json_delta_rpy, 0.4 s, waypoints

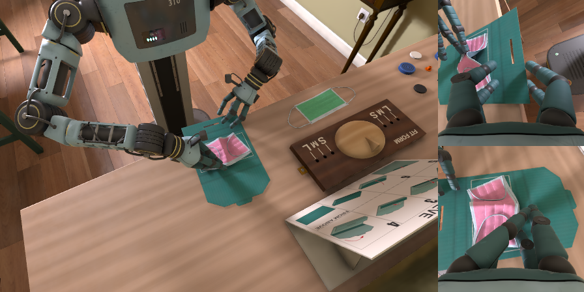R 481 -12 34, 18 69 -70, 97 -24 1, 0, tips 19 24 126, 19 36 141, -19 10 140, -19 -10 139. L 349 96 20, 17 -71 -68, -89 18 -41, 44, tips 19 30 131, 19 -30 131, -19 -30 131, -19 30 131. Base. Camera 823 -161 716, -47 23 -85, 43 90 0

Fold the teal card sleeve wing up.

{"right": {"position": {"x": -0.1, "y": 0.1, "z": -10.3}, "rotation": {"roll": -0.6, "pitch": 0.6, "yaw": 0.0}, "thumb": {"thumb_x": 0.0, "thumb_y": 9.8, "thumb_z": -6.9}, "index": {"index_x": 0.0, "index_y": -21.8, "index_z": -0.9}, "middle": {"middle_x": 0.0, "middle_y": -0.4, "middle_z": -0.1}, "ring": {"ring_x": -1.0, "ring_y": 0.1, "ring_z": 0.0}}, "left": {"position": {"x": 10.0, "y": 7.5, "z": 30.0}, "rotation": {"roll": -1.1, "pitch": 2.6, "yaw": 1.8}, "grip": 0.14, "thumb": {"thumb_x": 0.0, "thumb_y": -14.0, "thumb_z": -3.1}, "index": {"index_x": 0.0, "index_y": 20.9, "index_z": -5.1}, "middle": {"middle_x": 0.0, "middle_y": 21.9, "middle_z": -6.1}, "ring": {"ring_x": 0.0, "ring_y": -20.4, "ring_z": -5.0}}, "base": {"forward": -0.2, "left": -0.2, "turn_left": 0.0}}
